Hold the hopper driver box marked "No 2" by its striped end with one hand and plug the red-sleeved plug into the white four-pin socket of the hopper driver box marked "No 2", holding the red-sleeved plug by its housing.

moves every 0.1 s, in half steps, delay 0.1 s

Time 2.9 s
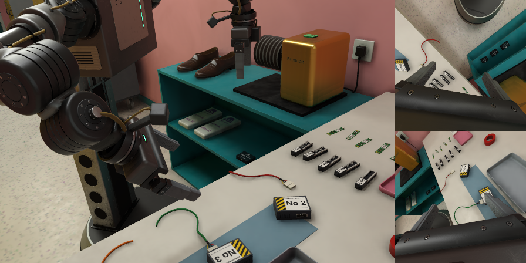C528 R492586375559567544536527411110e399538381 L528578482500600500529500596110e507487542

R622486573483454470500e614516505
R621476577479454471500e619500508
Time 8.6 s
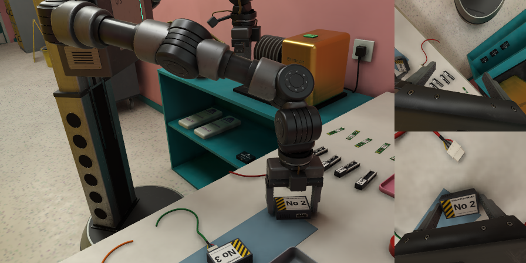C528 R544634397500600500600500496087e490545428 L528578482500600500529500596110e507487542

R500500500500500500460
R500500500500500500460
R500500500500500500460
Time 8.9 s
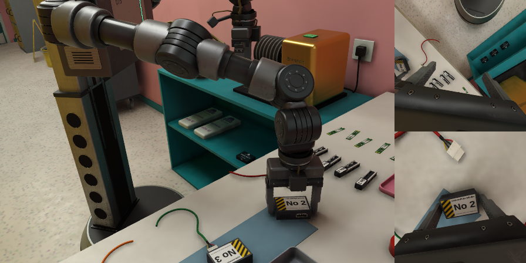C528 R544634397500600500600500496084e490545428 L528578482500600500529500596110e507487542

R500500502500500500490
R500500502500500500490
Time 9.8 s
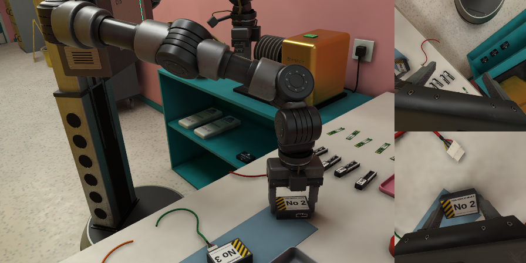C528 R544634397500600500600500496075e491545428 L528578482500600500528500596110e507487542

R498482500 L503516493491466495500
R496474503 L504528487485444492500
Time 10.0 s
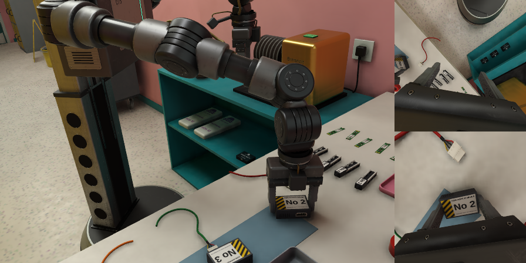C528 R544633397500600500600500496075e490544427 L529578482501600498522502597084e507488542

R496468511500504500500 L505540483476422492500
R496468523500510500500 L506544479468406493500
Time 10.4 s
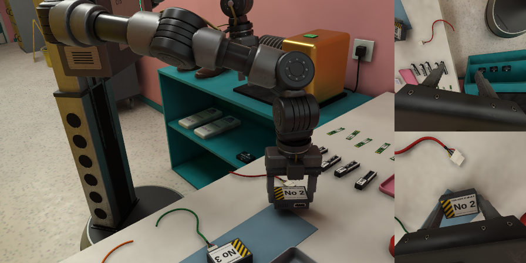C528 R544628400500600500600500492075e488538423 L530586478510598484469518593072e515494547

R507486586500546500500 L508550478454398506500
R509492598500552502500 L508548476451400510500
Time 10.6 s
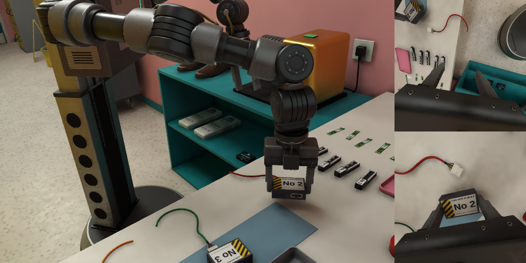C528 R544626407501600500598499478075e487535421 L531591476517595475440530574072e520500550

R507496602500556502500 L508548476448402517500
R507498602500556500500 L508546476445406522500
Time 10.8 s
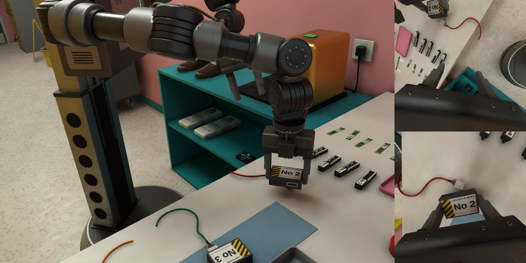C528 R545625417500600499592500460075e487535421 L531596474523591466418537543072e524507552

R509500600500554500500e515496526 L508546478443412524500
R510502594502552500500e521492531 L506544479444418526500
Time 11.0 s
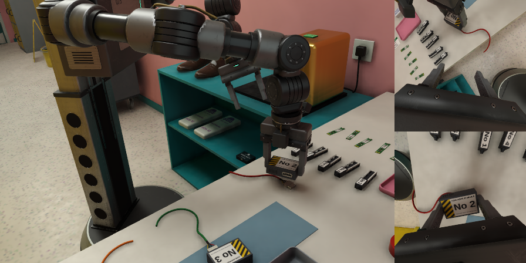C528 R546625427500600499583499444075e488536423 L532600471529586457407535508072e528515555

R508508582502546500500e522494533 L505542481448428527500
R507518568500538500500e520510533 L506544485453440524500
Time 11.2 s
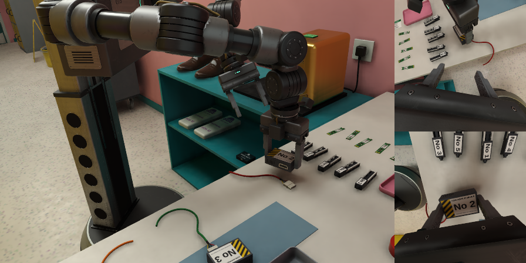C528 R547625436500600500572500430075e490535426 L533605469534580450406525477072e530524557

R504526550500528500500 L504548487463454521500
R502530534500520500500 L503556491470466515500
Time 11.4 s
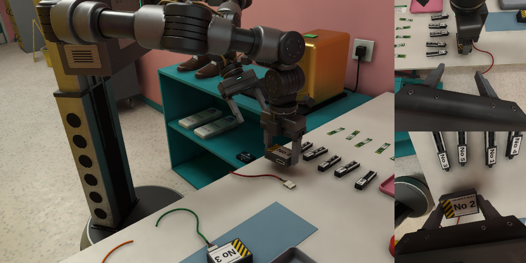C528 R548628442500600499563499422075e492535429 L534609468537575446411512456072e532532559

R502526522502512500500 L503552493479478510500
R500522512 L499548496489488506500
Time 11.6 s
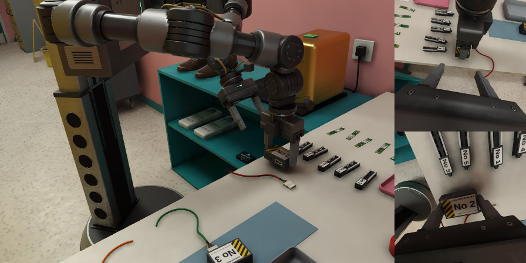C528 R548630445500600499558500418075e493538431 L534615467540572443416503446072e532540560

R501516504 L498534498
R500510502500500500500 L498522500
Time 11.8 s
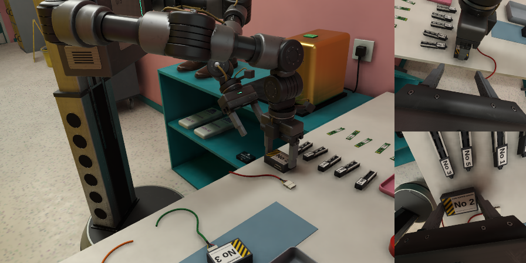C528 R548632446500600500557500418075e494540432 L534619467540571442418500443072e532545561

R500506500 L500512500
R500504500
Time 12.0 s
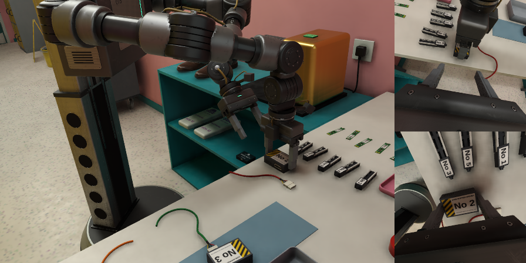C528 R548633446500600500557500418075e494540433 L534621467540571442418500443072e531547561

L500502500
hold
hold
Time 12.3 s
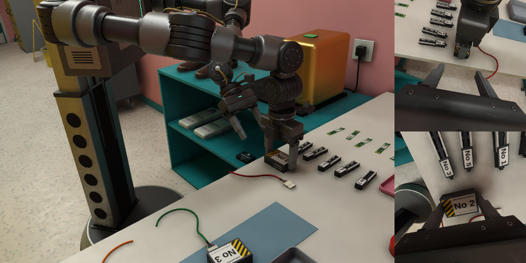C528 R548633446500600499557499418075e494540433 L534621467540571442418500443072e531548561

hold
R498504500500500500515
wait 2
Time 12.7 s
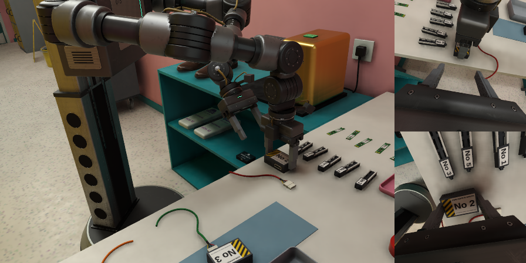C528 R548633446500600499557499418075e494540433 L534621467540571442418500443072e531548561

hold
hold
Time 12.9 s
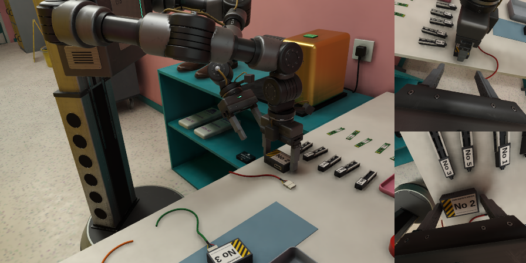C528 R548634446500600499557499418090e494541433 L534622467540571442418500443072e531548561

R500498500
R500496500
R500490500 L502500498
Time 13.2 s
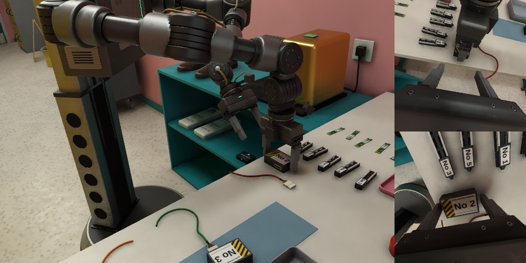C528 R548634446500600499557499418090e494541433 L534621467540571442418500443072e531548561

R500476500 L505500493
R500460500 L509500484
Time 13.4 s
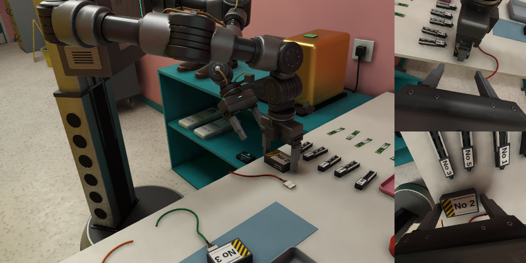C528 R548633446500600499557499418090e494540432 L534621467540571442418500443072e531548561

R500450500500502500460e499460492 L516500477
R500448498500504502460e499458492 L519502470
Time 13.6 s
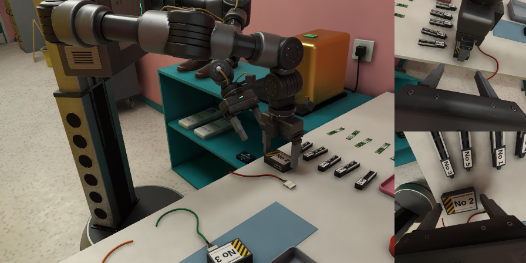C528 R548628446500600499557499418090e493536431 L535622465540571442418500443072e531548560

R498458490500516502460e497464492 L523502468498500500500e490496479
R499470480500536500460e494474489 L523502468
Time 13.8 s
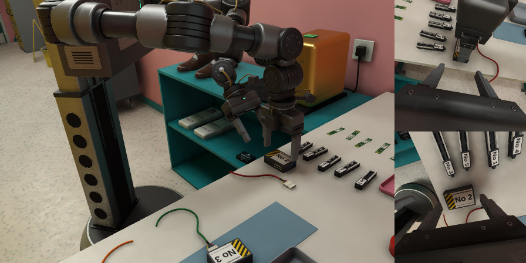C528 R548625446500600500556499417081e493534431 L537622462540571442418500443072e530548559

R499482470500562500473e494486487 L523498468
R497498458502584500500e489500484 L514504475
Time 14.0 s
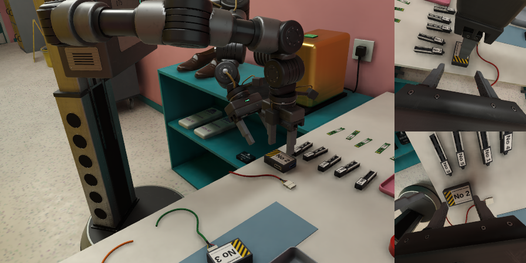C528 R548621444500600499547499412053e493531430 L540622459540571442418500443072e529547556

R498502450502600500500e488508480 L513504480
R501502445500608500500e489506482 L512502486
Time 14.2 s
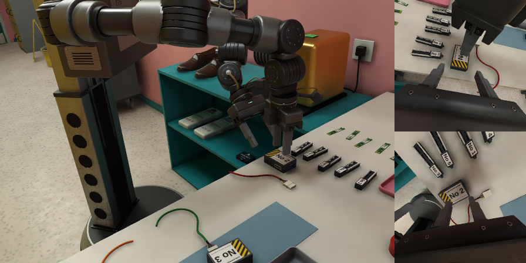C528 R548621441500600500522500402040e492531428 L541623456540571442418500443072e528548554

R497506448500606500500e491510485 L505506491
R500504451500600500500e494512489 L501504496
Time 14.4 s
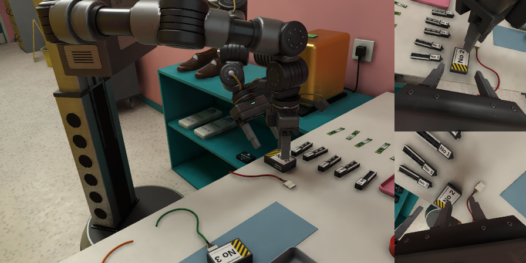C528 R548621435500600500486500401040e491531427 L542623455540571442418500443072e527548553

R500502455500588500500 L502498498
R496510464500572500500
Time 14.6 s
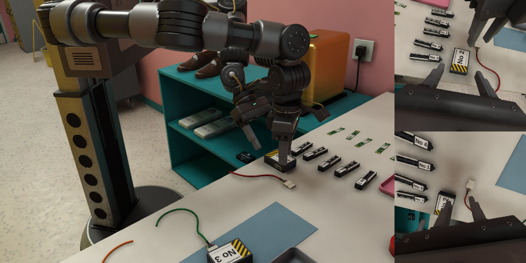C528 R548621430500600500453500412040e490532425 L543623454540571442418500443072e527548552

R499512472500554500500
R501516482500538500500
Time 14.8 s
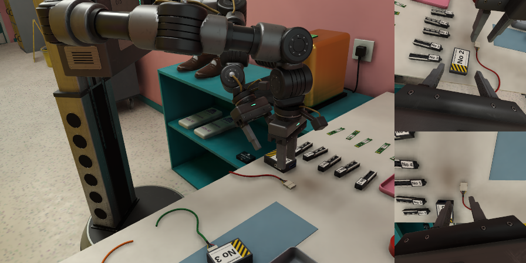C528 R547622427500600500432500427040e490534425 L542623454540571442418500443072e527548552

R500520490500524500500
R499518496
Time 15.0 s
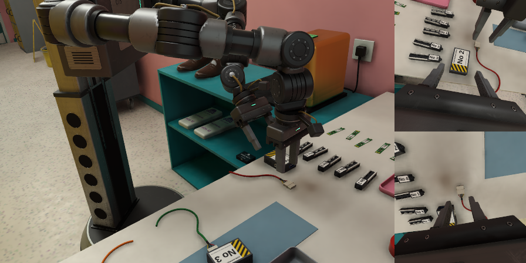C528 R548624424500600501422500438040e490536425 L543623454540571442418500443072e527548552

R498514498500504500500 L500500500
R500508500
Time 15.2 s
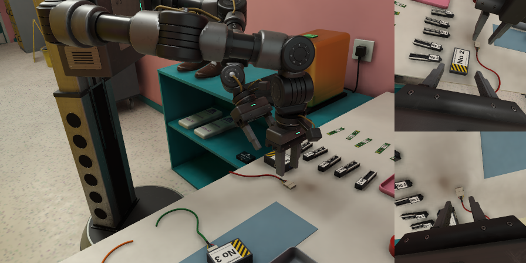C528 R547626424500600501419500442040e490538425 L543623454540571442418500443072e527548552

hold
hold
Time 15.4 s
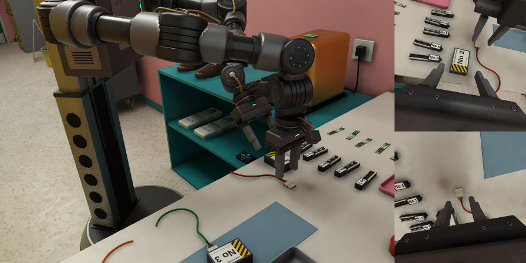C528 R547627424500600501418500442040e490539425 L543623454540571442418500443072e527548552

hold
hold
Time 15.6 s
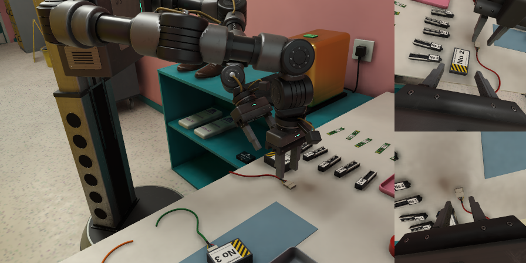C528 R547627424500600501418500442040e490539425 L543623454540571442418500443072e527548552

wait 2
R500504500498500500491 L502504500500500500490
R500510500 L504510497
R498522500 L505524493
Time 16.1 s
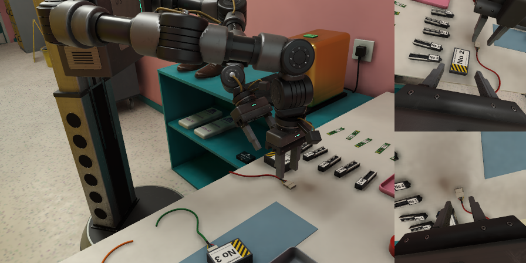C528 R548627424500600500418500442040e490539426 L543623454540571442418500443071e527549552

R498532498 L508534488
R500534498 L510536486
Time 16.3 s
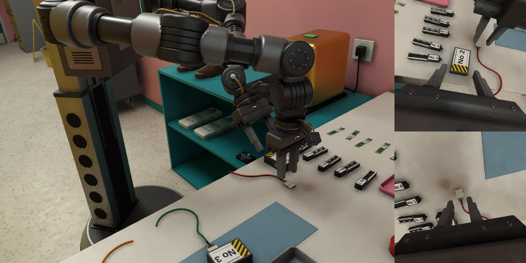C528 R548629424500600500418500442031e490540426 L543625454540571442418500443062e526550551

R500530500 L508532488
R500520502 L507524491
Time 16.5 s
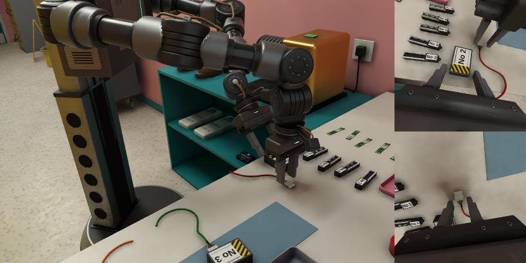C528 R547632423500600500419500442031e490542427 L544629452540571442418500443062e524553550

R500512502 L505516495
R500504500 L501508496
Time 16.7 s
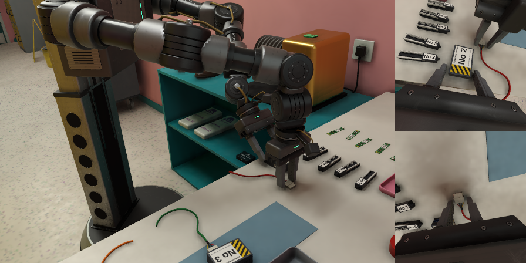C528 R547635424500600500418500442031e491544428 L545632451540571442418500443062e523554549

hold
L500500500
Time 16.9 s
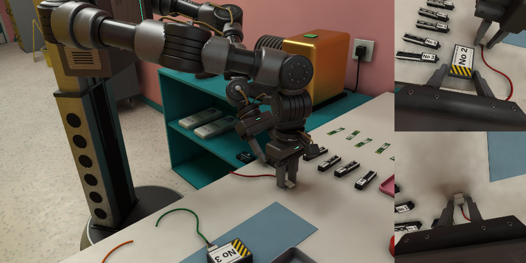C528 R547635424500600500418500442031e491544428 L545633451540571442418500443062e522555548

hold
R500500500500500498469 L500500502500500500460
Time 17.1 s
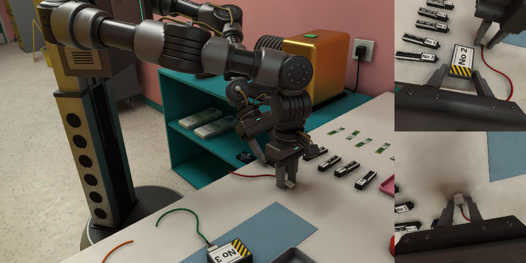C528 R547635423500600500418500442031e491544428 L545633451540571442418500443062e522555548

L500500500500500500460
L500500500500500500460
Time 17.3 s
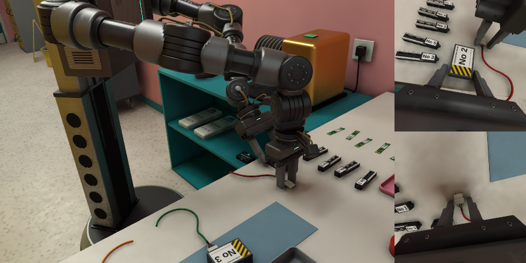C528 R547635423501600500419500442029e490544428 L545633451540571442418500443052e522555548

L498500500500500500490
L500500500500500500490
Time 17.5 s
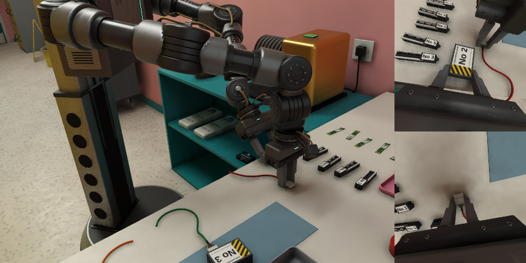C528 R547635423501600500418500442020e490544427 L545633451540571442418500443049e522555548

R500498502 L500500500500500500490
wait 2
R500500500
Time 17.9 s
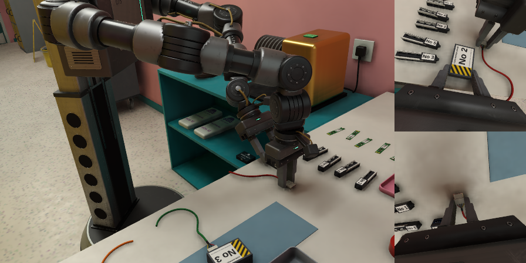C528 R547635424501600500418500442020e490544427 L545633451540571442418500443049e522555548

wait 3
R500494500 L498496502
R498484500 L497492505
R498468500 L497482505
